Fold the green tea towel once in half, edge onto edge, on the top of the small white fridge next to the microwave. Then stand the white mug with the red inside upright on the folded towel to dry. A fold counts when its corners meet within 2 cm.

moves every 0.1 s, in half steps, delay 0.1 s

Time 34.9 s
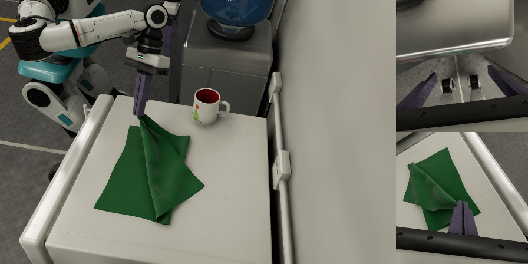C544 R472665427486588455430524568001e412612429 L491667535500600500487500401128e473592608

R480552519499514496500
R484550514
R489548509
R492538506
R495526505
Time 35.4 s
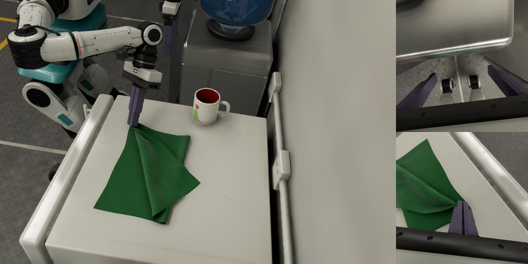C544 R468678431485588455435525572001e411617428 L491667535500600500487500401128e473592608

hold
R500502500
R500500500
hold
R500500500500500500513
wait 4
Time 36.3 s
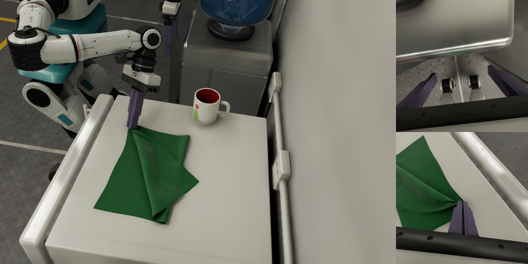C544 R468680431485588456435525572007e410617428 L491667535500600500487500401128e473592608

hold
R499500502
R496496507
R490488512500500500504
R489472516
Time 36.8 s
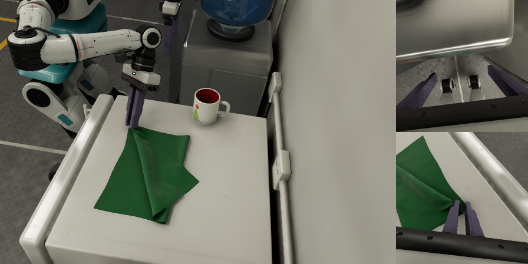C544 R467678432485588456435525572018e410617428 L491667535500600500487500401128e473592608

R490454514500498500508
R496432507501488502500e494478500
R505418495503478505504e495460505
R530434473502468507500e500464506
R556458449500462508500
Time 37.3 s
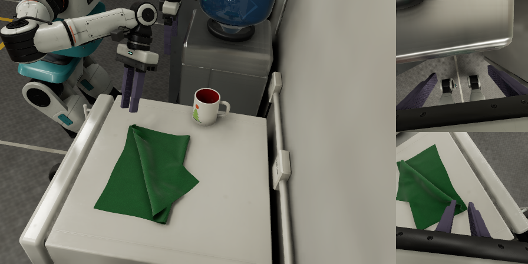C544 R469661432490589455424522561030e409610428 L491667535500600500487500401128e473592608

R571482435498462508500
R575496432498464506500
R576502430499464504500
R576504430499464504500
R576504430496466505500
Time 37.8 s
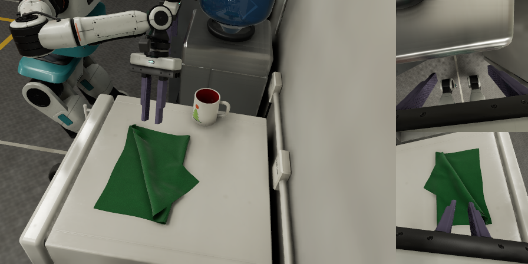C544 R489659413500588453406517531030e415609431 L491667535500600500487500401128e473592608

R576504430496466507500
R576504430496466507500
R576506430494466507500
R575510432493464509500
R571516435495464511500
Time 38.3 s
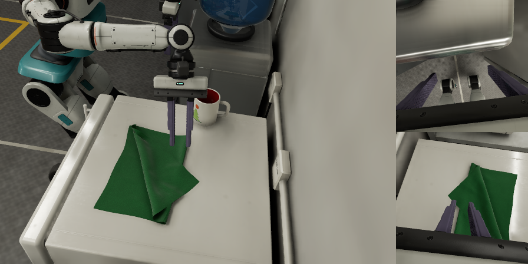C544 R509660394508587452400508499030e430609438 L491667535500600500487500401128e473592608

R557530447495470511500
R542542462495478509500
R526538476496484505500
R513526489497490503500
R505514495
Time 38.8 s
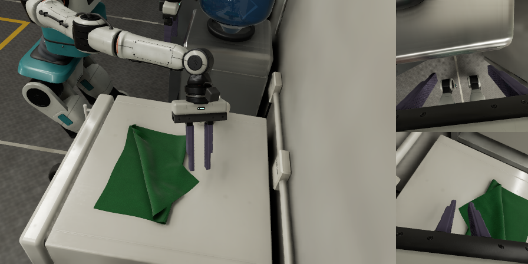C544 R519668385510587452402500480030e443614447 L491667535500600500487500401128e473592608

hold
hold
hold
R500508500
R500518500
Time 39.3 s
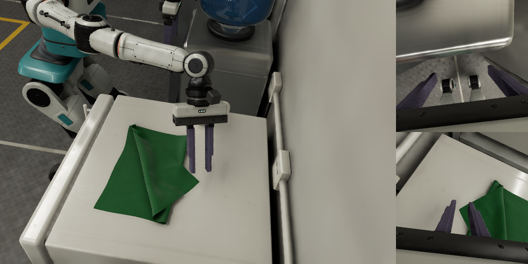C544 R519669385510587451402500479030e444615447 L491667535500600500487500401128e473592608

R498534499499498502500
R498544499499498504500
R498540499
R500532500
R498524499
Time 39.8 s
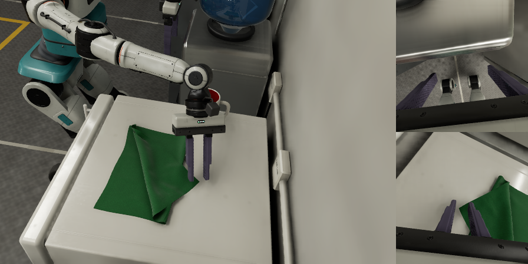C544 R519679385509587451402498479030e444619447 L491667535500600500487500401128e473592608

R500516500500500500494
R496508499
R494504500500500500488
R492502498
R492504498500500500493
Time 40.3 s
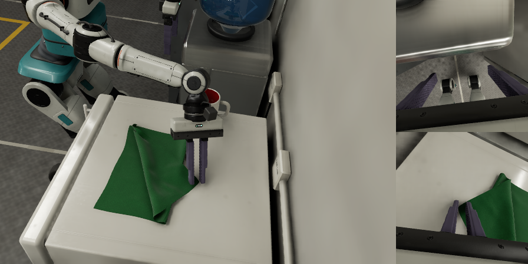C544 R518681385509586450402498478018e442620445 L491667535500600500487500401128e473592608

R492504498
R492504498500500500497
R492504498
R492504498
hold
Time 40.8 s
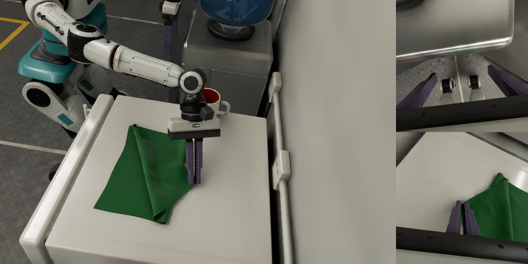C544 R516681384509586450402498478006e440619443 L491667535500600500487500401128e473592608

hold
R498504499501500502495
hold
hold
hold
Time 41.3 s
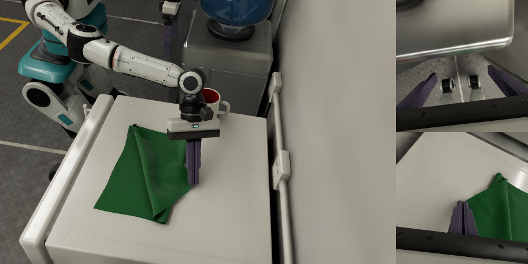C544 R516681384509586450402497478002e439619443 L491667535500600500487500401128e473592608

R496494499501500498500
R492482498502500499500
R485460494505500497500e480474488
R479440492506502493500
R464430488511504491500
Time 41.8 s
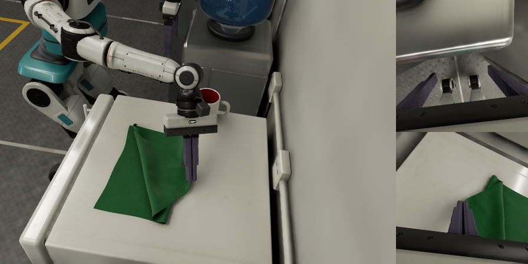C544 R513673383511587453402501479002e434614440 L491667535500600500487500401128e473592608

R451426482516504488500
R440432479519504485500
R430444474519504483500
R425460470521504483500
R423474470523506484500
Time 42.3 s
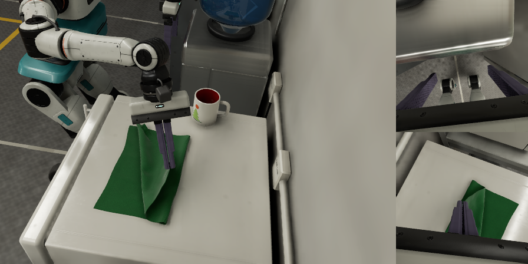C544 R495656377523592468403519484002e414611430 L491667535500600500487500401128e473592608

R424486468523506484500
R424498466521506483500
R430514470521504485500
R437524472518504487500
R444536476515504490500
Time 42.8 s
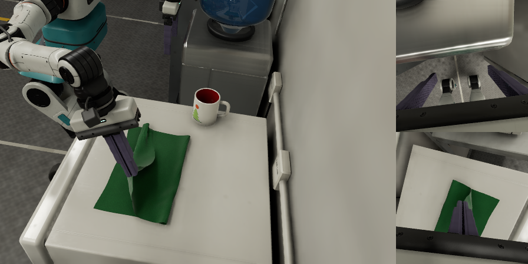C544 R475657368536592486407536494002e397617425 L491667535500600500487500401128e473592608

R452546480512504493500
R461550483510502494500
R467546484508502494500
R474536488505502495500
R483522493
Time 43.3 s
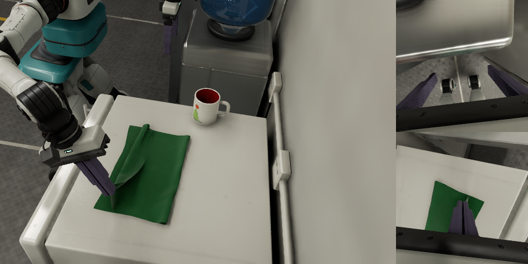C544 R465669363542591493409542500002e389622425 L491667535500600500487500401128e473592608

R493510496502500499500
hold
hold
hold
hold
R496504499
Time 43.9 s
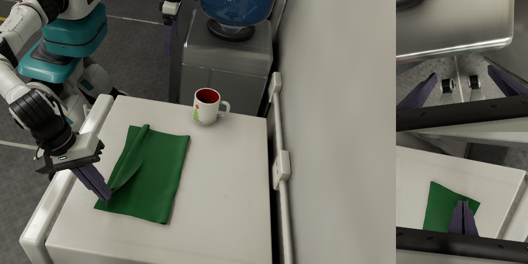C544 R464670363542591494409542500002e389622425 L491667535500600500487500401128e473592608

R492512498
R487522496498500501500
R481528493
R481530493
R485530496
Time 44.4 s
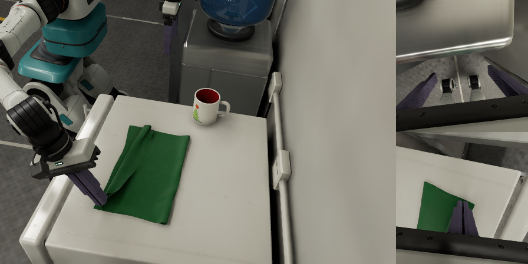C544 R460676362541591493409541500002e386624425 L491667535500600500487500401128e473592608

R491522495
R495514496500500500512
R496508499
hold
hold
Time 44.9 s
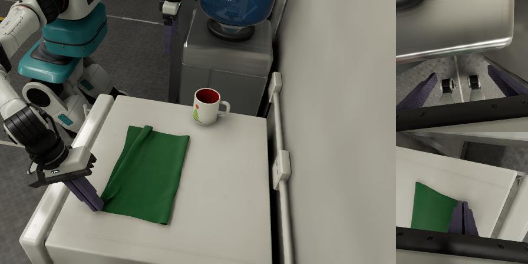C544 R458680361541591493409542500002e384624425 L491667535500600500487500401128e473592608

hold
hold
hold
hold
R502500501499496504500
R502500501495490509503
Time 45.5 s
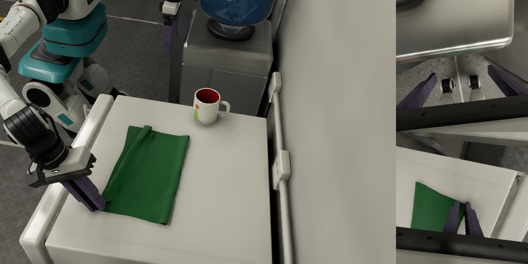C544 R458680361541591493409541499014e385624425 L491667535500600500487500401128e473592608

R504502501490480520500
R504504501485472529500
R505504504481466536500
R502502501481464538503
R499500498485470531500e548478505
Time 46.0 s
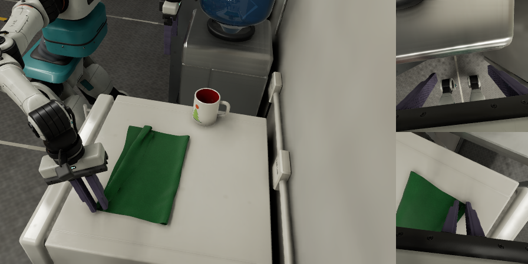C544 R459681362520597489405516473020e398621425 L491667535500600500487500401128e473592608

R493500494490478522500
R483498485493488510500
R474500480
R471496477
R474484480500500500540
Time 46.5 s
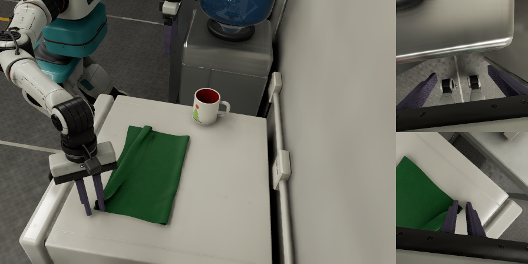C544 R455680358508598484409500459020e401619426 L491667535500600500487500401128e473592608

R481460486501498502540
R492442498501492502540
R520454533503476505540
R543478566506462508540
R556496580507456510540
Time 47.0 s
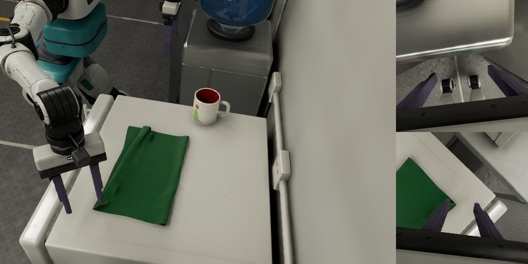C544 R455670361507599487415499447060e403615426 L491667535500600500487500401128e473592608

R559502583506458510540
R559504585506458508540
R557504585509458507529
R557504585507460504500
R559504583505460504500
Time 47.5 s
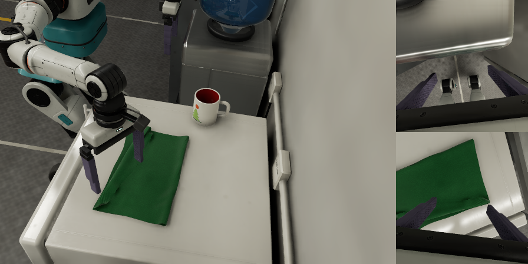C544 R471670384503600495444497417128e407615427 L491667535500600500487500401128e473592608

R559502583505458504500
R558502581505458504500
R550506572506464502500e534488512
R539510559506470502500
R527512537502480501500
